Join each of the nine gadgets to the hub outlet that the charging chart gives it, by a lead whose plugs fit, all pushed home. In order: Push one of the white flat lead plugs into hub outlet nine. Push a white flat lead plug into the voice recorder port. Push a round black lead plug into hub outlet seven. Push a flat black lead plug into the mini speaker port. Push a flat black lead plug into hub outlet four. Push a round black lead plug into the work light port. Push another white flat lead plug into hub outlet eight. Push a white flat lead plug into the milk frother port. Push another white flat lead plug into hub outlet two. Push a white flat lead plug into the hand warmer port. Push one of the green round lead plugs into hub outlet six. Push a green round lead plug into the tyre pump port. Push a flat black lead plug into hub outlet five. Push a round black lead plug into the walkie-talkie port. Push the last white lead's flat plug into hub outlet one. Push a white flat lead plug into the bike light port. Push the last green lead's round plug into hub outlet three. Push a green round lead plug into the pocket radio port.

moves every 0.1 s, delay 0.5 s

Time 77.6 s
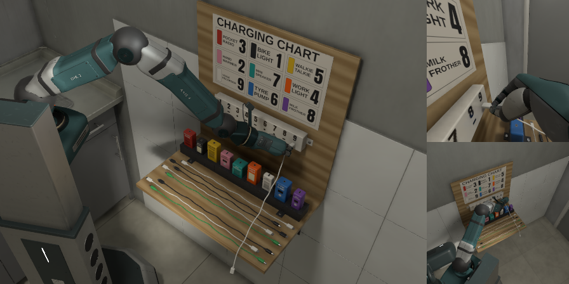C543 R559733495559565547567492427000t515540623i517552624m506544565e446641495

R492491494499501500500
R488490492498500501500
R480492488496500502500i500499500
R472499485493499503500
R464512483488497505500
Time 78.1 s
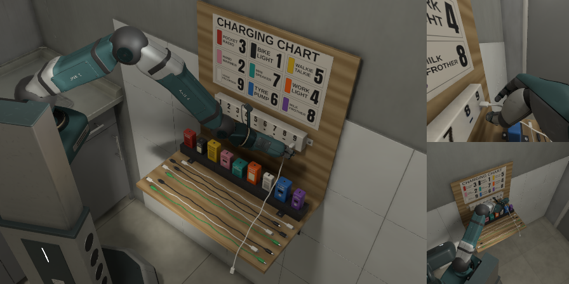C543 R557733494559565547567492426016t515526625i515569625m507543574e445640494

R459523482485494507500
R457529481484494509500
R456531481484493509500
R456532481484493509500
R456532482485493510500
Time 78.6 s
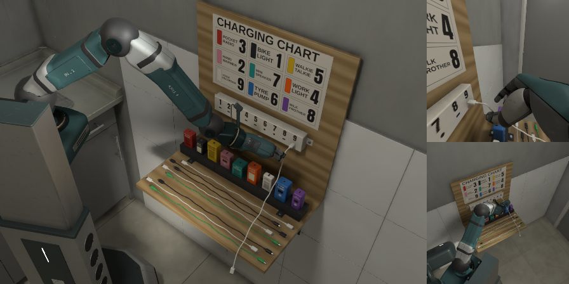C543 R547731487557571541568488427015t515526625i515568625m507543574e440633492

R456532482486493510500
R457530482486493510500
R464525484489494508500
R475518489492496506500
R487510494
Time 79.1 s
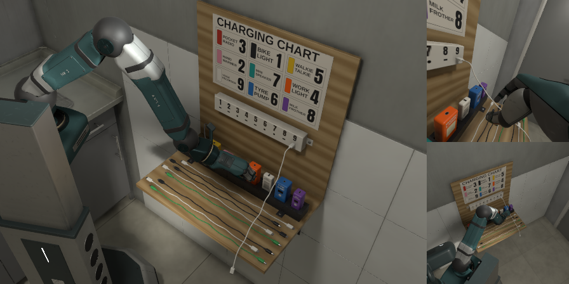C543 R523748477541588524578480441015t515526625i515568625m507543574e438630487

R496503498498499501500
hold
R500500500500500501500
hold
hold
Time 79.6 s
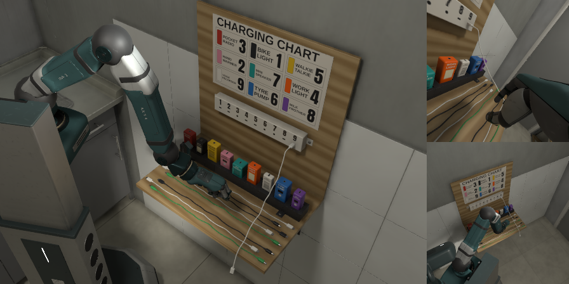C543 R504761469526596509586481454015t515526625i515568625m507543574e438632481

hold
B498500502
B495500505
B491500510
B487500514
B483500518
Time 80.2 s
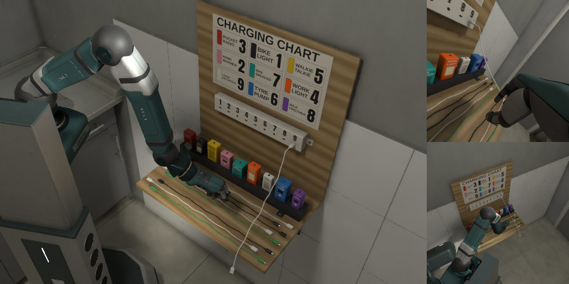C543 R504761468525596509587481454015t515526625i515568625m507543574e438633481

B479500522
B476499526
B472499530
B468499532
B465499536
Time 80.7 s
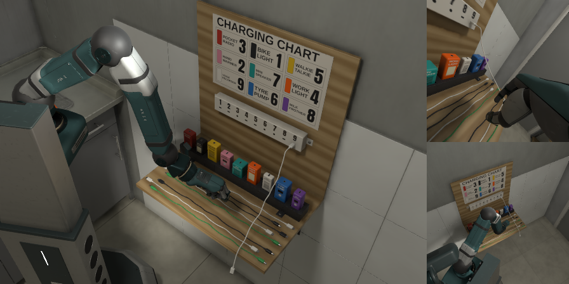C543 R504761469525596509588481456015t515526625i515568625m507543574e438632479

R500500500 B462499541
B459498544
B455498547
B451498550
B449498553
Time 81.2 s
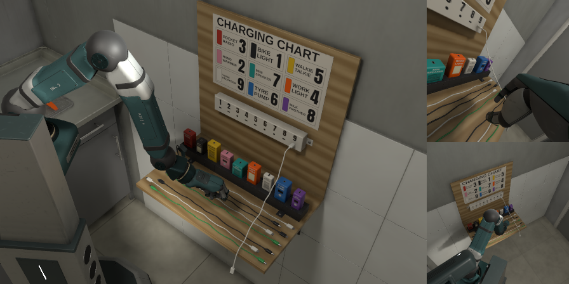C543 R503761469524596512592481465015t515526625i515568625m507543574e436632473

R500500500 B446497557
B444497560
B441496562
R500500500 B438496565
B436496566
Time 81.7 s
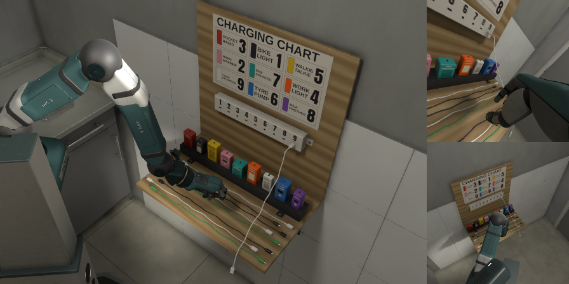C543 R501761469522596516596481481015t515526625i515568625m507543574e434633462

B434496568
B432495571
B430495573
B429495574
R500500500500500500500 B428494576
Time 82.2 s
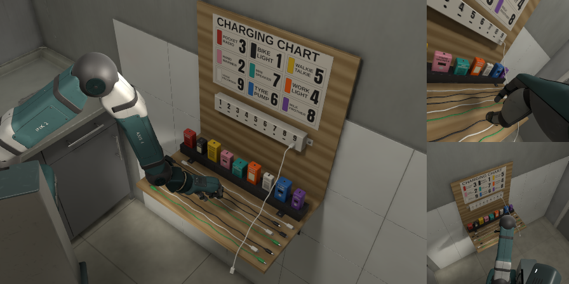C543 R498761469518596520598481504015t515526625i515568625m507543574e435632447

R500500501 B426494578
B425494576
B424494577
B424494579
B423494580
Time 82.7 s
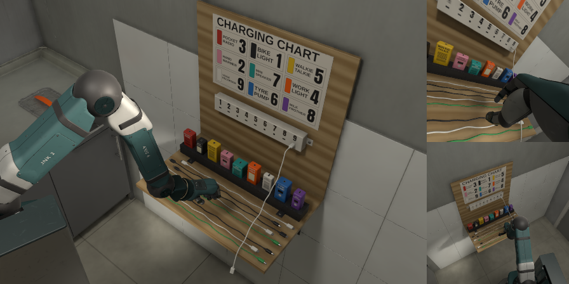C543 R495761467512596524594481530015t515526625i515568625m507543574e440632429

B423494581
B422493581
B423493581
B423494579
B423494577
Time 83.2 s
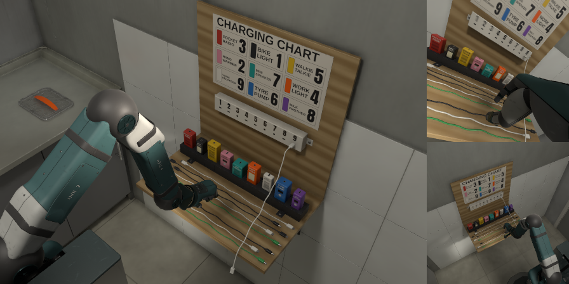C543 R492761465504596527581481556015t515526625i515568625m507543574e451632412

B424494578
B425494578
B426494576
B428494573
B429494572
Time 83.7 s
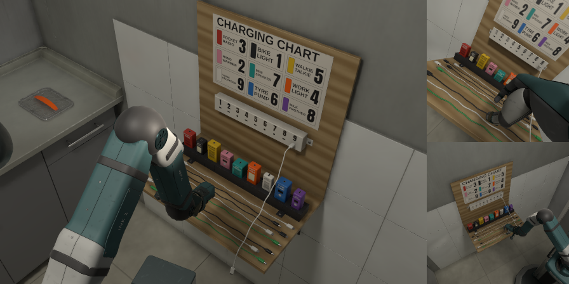C543 R491761462496596527560481578015t515526625i515568625m507543574e467632399

B430495570
B432495567
B434496566
B436496564
B438496561
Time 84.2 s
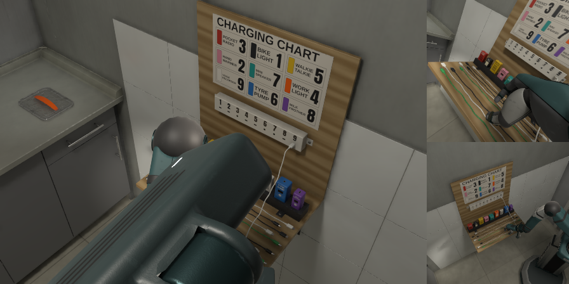C543 R490761458488596524534481592015t515526625i515568625m507543574e486632392

B440496559
B443497556
B446497553
B448497551
R500500500 B451498547
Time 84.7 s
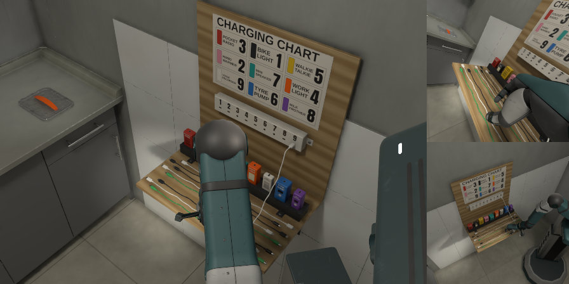C543 R490761455482596520509481598015t515526625i515568625m507543574e504632390

B455498543
B458498542
B461499539
B464499533
B467499531
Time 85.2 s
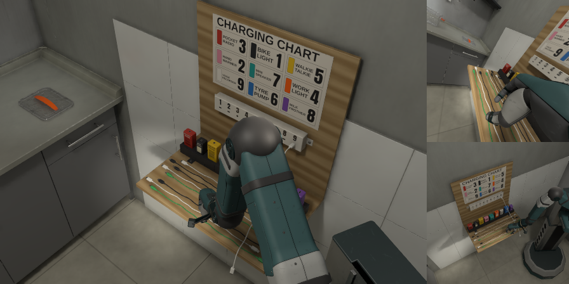C543 R491761453478596515486481597015t515526625i515568625m507543574e519632392

R500500500 B471499528
B475500524
B478500520
B482500518
R500500501 B486500515
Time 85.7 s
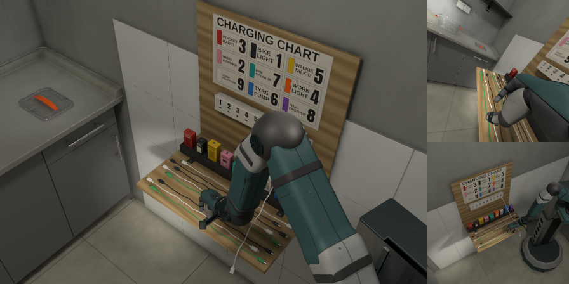C543 R492761451476596512471481594015t515526625i515568625m507543574e530632396

R500500500 B489500512
B493500509
hold
hold
hold
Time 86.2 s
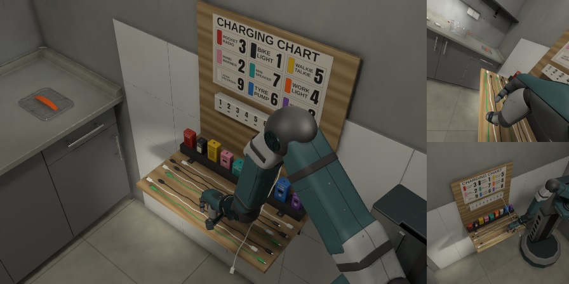C543 R493761451475596509462481591015t515526625i515568625m507543574e536632399

hold
hold
hold
R502504493501497497500
R505509485502493493500
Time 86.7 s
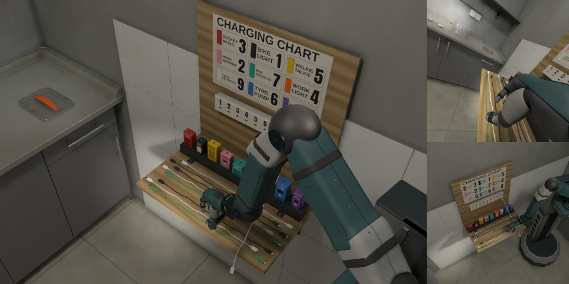C543 R494761451475596509461481590015t515526625i515568625m507543574e537632400

R509515476503488489500
R510520470504484486500
R511522467505482485500
R512522466505482486500
R512522466505482486500
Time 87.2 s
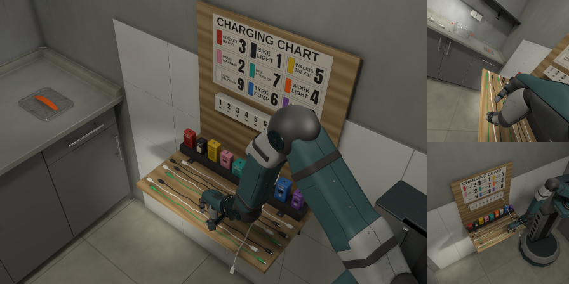C543 R494762450476597509458481589015t515526625i515568625m507543574e537632400

R512521467504481486500
R509517472503484489500
R506512480502489492500
R503507489501494496500
hold
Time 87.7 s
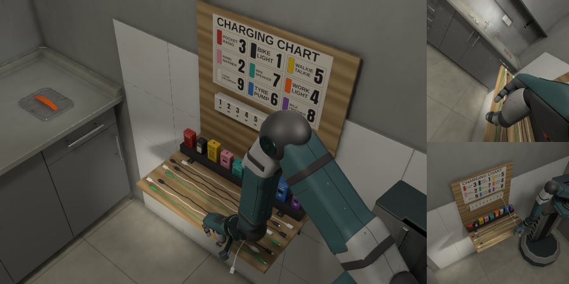C543 R500772435497599513432488572015t515526625i515568625m507543574e533636399

hold
R500499500500500500500
hold
R500501500
R502507499503497500500
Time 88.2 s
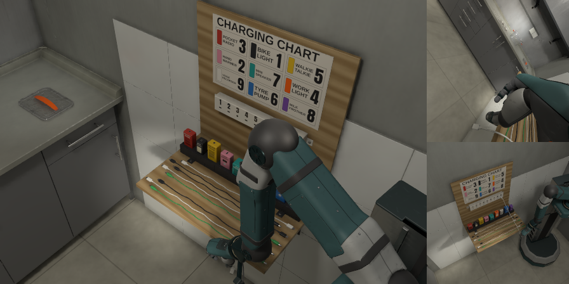C543 R505780423510598520415498553015t515526625i515568625m507543574e528640399

R504513498507494500500
R506521497512490499500
R507528497515488499500
R508532496517488498500
R509532496518488498500
R509532496518488498500
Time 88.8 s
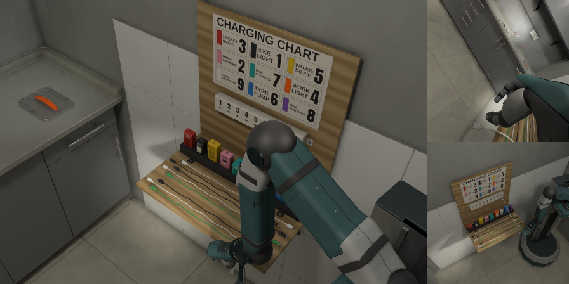C543 R506782422510597523413497550015t515526625i515568625m507543574e527641399

R509531496518490497500
R508523502515493497500
R507515509511496497500
R505507514507499497500
R503501515504501498500
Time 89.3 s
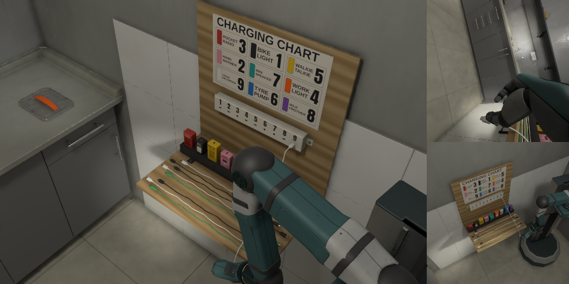C543 R510796422505586551405489528015t515526625i515568625m507543574e521664406

R505499511502501498500
R507499506501501498500
R506500502
R505500501
hold
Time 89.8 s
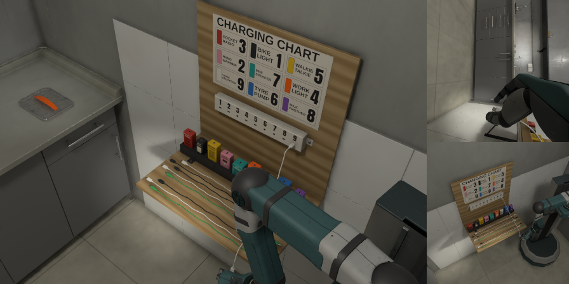C543 R513805426504573569402489517015t515526625i515568625m507543574e521683409

R501500500500500500500
hold
hold
hold
hold
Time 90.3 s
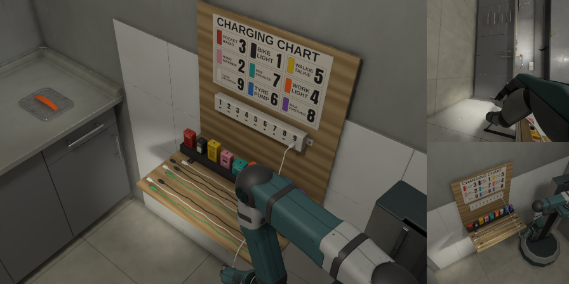C543 R516805428507571570402491519015t515526625i515568625m507543574e524683411

hold
R500498500502500503500
R499495499504500505500
R498494499505500506500
R497493499505500506500
R498494499505500506500
R498495499505500506500
R499496500503500504500
hold
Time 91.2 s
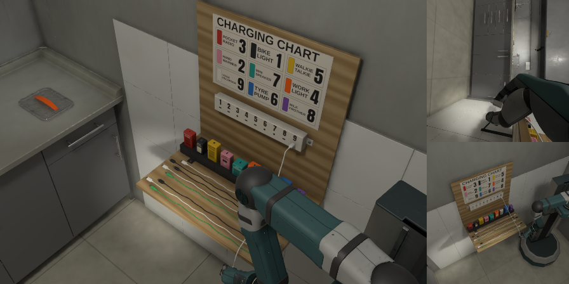C543 R515803428504569572403486518015t515526625i515568625m507543574e524684411

R500500500
hold
Rt500506499i500496500
hold
Rt500505500i500496500
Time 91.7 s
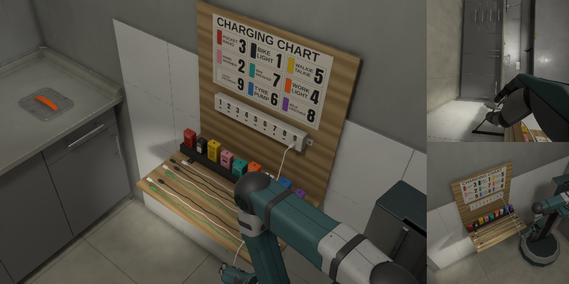C543 R514800428498564577405476518015t515526625i515568625m507543574e523688410

Rt500503500i500496500
Rt500503500i500496500
Rt500504500i500496500
Ri500496500
Rt500504500i501496500
Rt500502499i501498499
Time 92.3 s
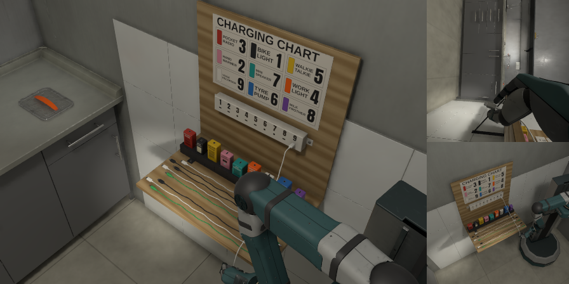C543 R514800428498564577404476517007t515531624i516564625m507543574e523688410

Rt500506498i501494498m500500498
Rt501510497i501491497m500500497
Ri501491497m500500497
Rt501510497i501491497m500500497
Rm500500497
